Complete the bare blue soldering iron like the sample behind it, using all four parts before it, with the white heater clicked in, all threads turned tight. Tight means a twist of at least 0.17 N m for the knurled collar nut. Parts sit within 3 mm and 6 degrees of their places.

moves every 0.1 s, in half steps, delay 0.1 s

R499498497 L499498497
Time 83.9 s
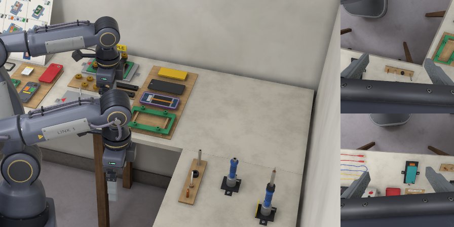C539 R477756500500600500512500599110e401714488 L464758586500600500512500599110e388708573

B505501500
B516505500
R501502498 L501500498 B531510500
B543514500
B550515500
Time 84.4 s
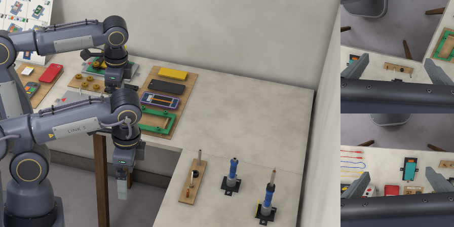C539 R485756501500600500512500599110e408714489 L473758587500600500512500599110e394708574

B549515500
B543513500
R495496498 B533510500
B519506500
hold
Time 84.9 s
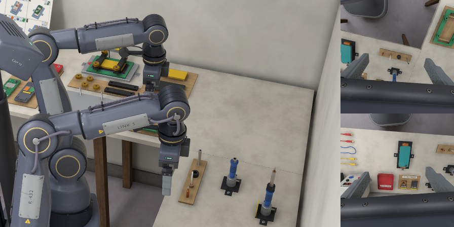C539 R510756506500600500512500599110e433714494 L498758592500600500512500599110e419708578

hold
hold
hold
hold
hold
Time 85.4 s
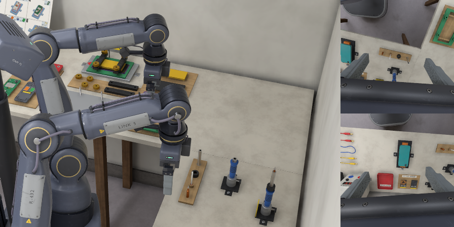C539 R510756506500600500512500599110e434714494 L497758592500600500512500599110e421708579

hold
L520510489500502500460
L545524478500504500460
L566542470500506500460
L575558466501506498500
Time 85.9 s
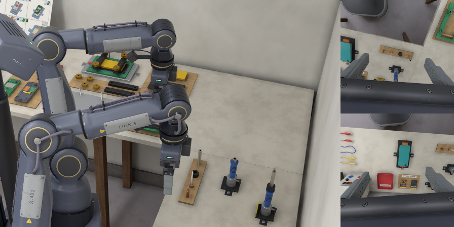C539 R510756506500600500512500599110e435714494 L504762589499600500514500599109e425708580

L575572466501508498460
L569576469501508498460
L561584471500508500460
L555590474500508500471
L547596477499508497500
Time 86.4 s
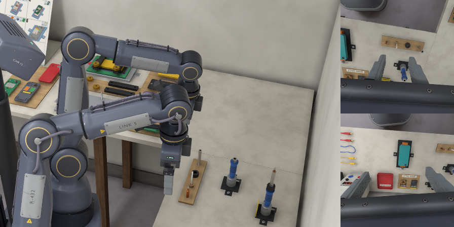C539 R510756506500600500512500599110e434714494 L523783581499600500521500598037e445709582

L539600482499506497500
L527602488501506498500
L518600490501506498500
L507584494
L501560498
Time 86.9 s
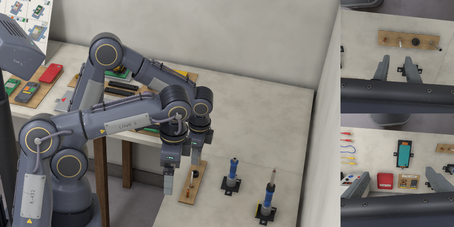C539 R510756506500600500512500599110e434714494 L532811577499600500527500596030e463713584

L499532497
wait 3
L498498499
hold
L496498498
L496496498
hold
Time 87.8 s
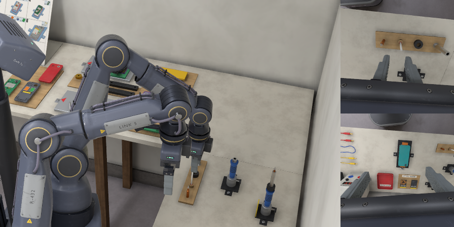C539 R510756506500600500512500599110e434714494 L532817577500600500527500596030e467715584

hold
hold
L492508507
L487522514
L490546513
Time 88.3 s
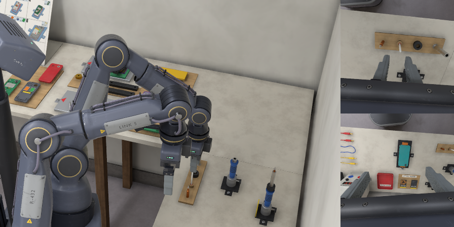C539 R510756506500600500512500599110e434714494 L531818579500600500526500596030e467715584

L495564506
L497558501
L496538498
L496518498
hold
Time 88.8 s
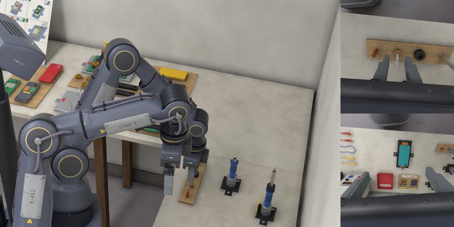C539 R510756506500600500512500599110e434714494 L531832580500600500527500596030e474719585

hold
L499498497500500500470
hold
hold
hold
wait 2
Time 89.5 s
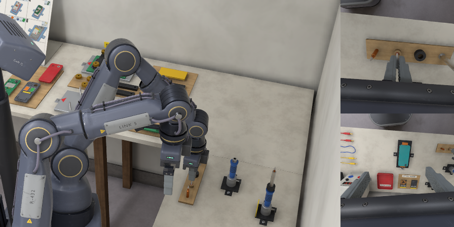C539 R510756506500600500512500599110e434714494 L531832580500600500527500596004e474719585

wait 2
L498474499
L498448499
L507422499
L519406502
L540404505
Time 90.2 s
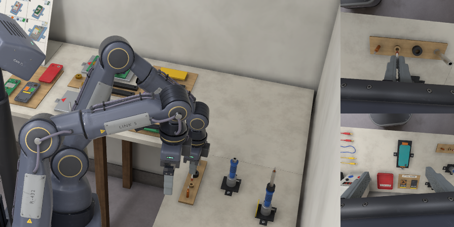C539 R510756506500600500512500599110e434714494 L531822580500600500527500596004e469716585

L558412507
L575426509
L587440511
L592460511
L591480512
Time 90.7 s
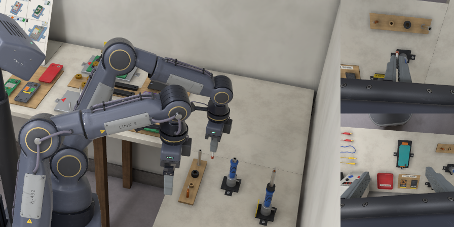C539 R510756506500600500512500599110e434714494 L549800583500600500527500596004e474718583

L570504510501500498500
L540522505
L514518502
hold
L498498499
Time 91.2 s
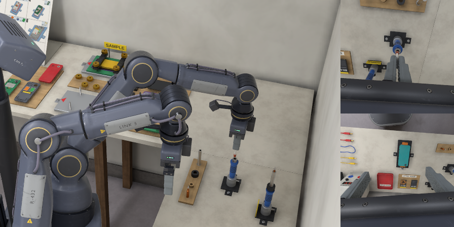C539 R510756506500600500512500599110e434714494 L564801585500600500527500596004e487726582

hold
hold
L499500497
L499502497
L498504499
L498506499
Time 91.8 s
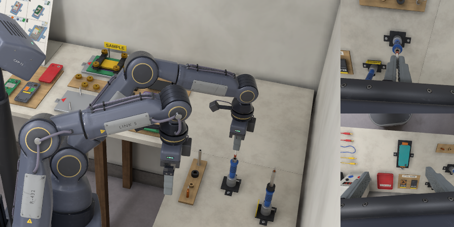C539 R510756506500600500512500599110e434714494 L565802585500600500527500596004e488727582

L498510499
L496512498
L496512498
L498512499
L498512499
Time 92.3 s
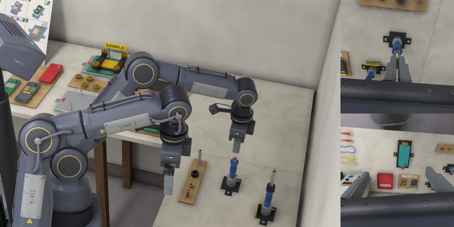C539 R510756506500600500512500599110e434714494 L564805585500600500527500596004e488727582

L499510497
L499516497
L498520499
hold
L498516499
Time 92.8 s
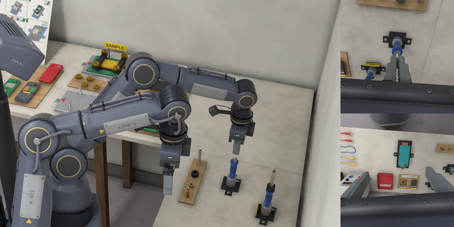C539 R510756506500600500512500599110e434714494 L565806585500600500526500596004e489728582

L498506499
L498496499
R498498499 L498494499
hold
hold
L498494499500500500527
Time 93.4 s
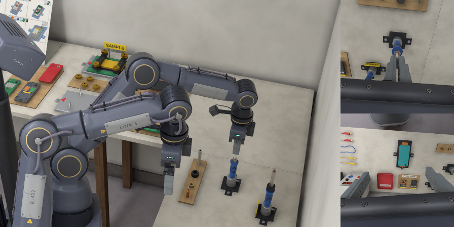C539 R510756506500600500512500599110e434714494 L565806585500600500527500596004e488728582

hold
hold
hold
hold
L497498497
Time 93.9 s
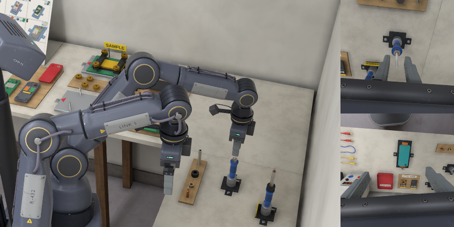C539 R510756506500600500512500599110e434714494 L565805585500600500526500596031e488727582

L485496500
L464494506
L441494504
L421496491
L410504475
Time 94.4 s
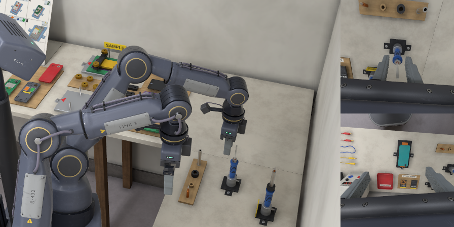C539 R510756506500600500512500599110e434714494 L556805586500600500527500596031e483723583

L411514458
L418524448
L424534444
L434546446500500500500
L446560454
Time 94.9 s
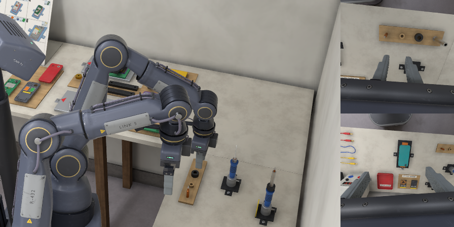C539 R510756506500600500512500599110e434714494 L534811574500600500527500596031e467714583

L463564466
L481554483
L493536492e521512507
L496516498
hold
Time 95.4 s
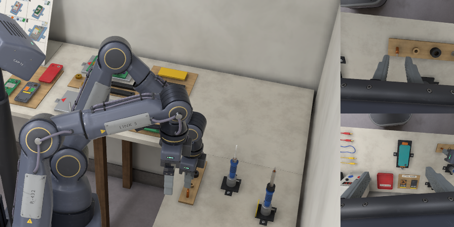C539 R510756506500600500512500599110e435714494 L527825568500600500526500596031e469715582

hold
hold
L499512497
L499528497
L498542499
L498546499
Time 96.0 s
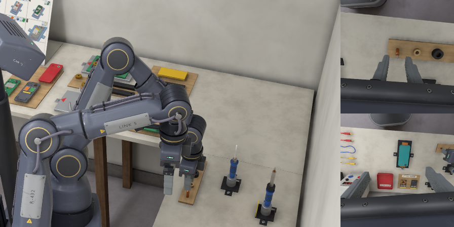C539 R510756506500600500512500599110e434714494 L527829568500600500527500596031e472716583

L496542498
L496528498
L498512499
hold
hold
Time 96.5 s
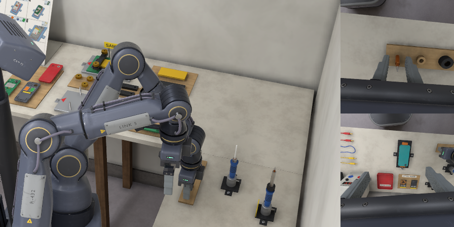C539 R510756506500600500512500599110e434714494 L527838568500600500527500596031e478720583

L499498497500500500469
hold
hold
hold
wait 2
L498498499
